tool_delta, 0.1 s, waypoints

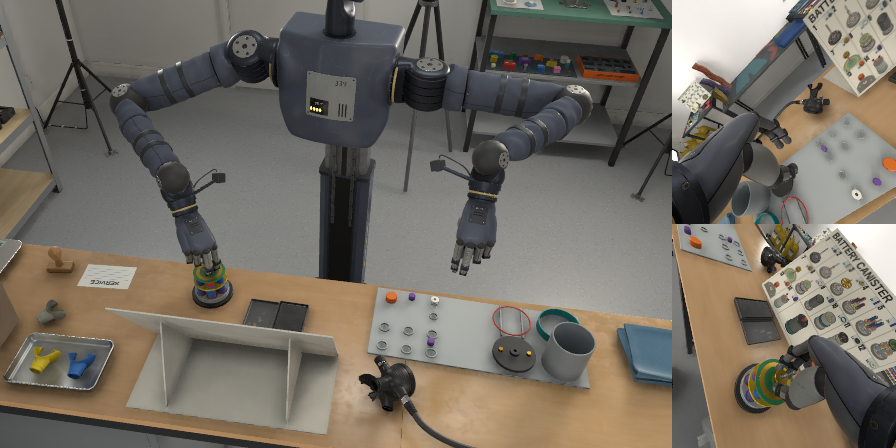R -272 1012 995, 0 100 0, 54 0 -84, 14, tips 15 32 124, 23 63 125, 4 59 125, -10 43 56, -22 42 51. L 290 878 891, 0 100 0, 27 0 96, 31, tips 15 -24 125, 24 -70 126, 6 -70 125, -10 -40 66, -21 -39 59. Base. Camera 1112, 2 66 75, 100 -3 0

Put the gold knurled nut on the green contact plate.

R499501502500500510487t503533484i498482493m501485492r500500500l500500500 L499499501500500500499m500500500r500499500l500500500 B500500500
